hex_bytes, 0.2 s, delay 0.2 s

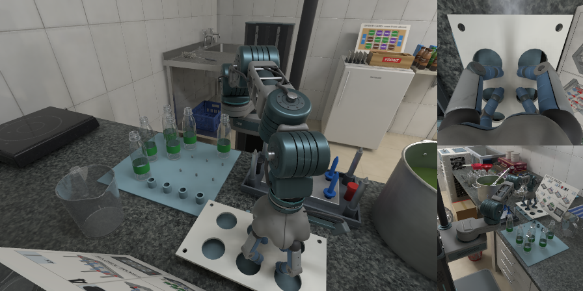R 120 448 266, 0 100 0, -93 0 -37, 39, tips 0 -29 157, 29 0 157, 0 29 157, -29 0 157. Base. Camera 484, 1 55 84, 100 -1 0

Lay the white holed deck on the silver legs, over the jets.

7E17D16B6800800800D9B800800800800800800800800800800800800800800800
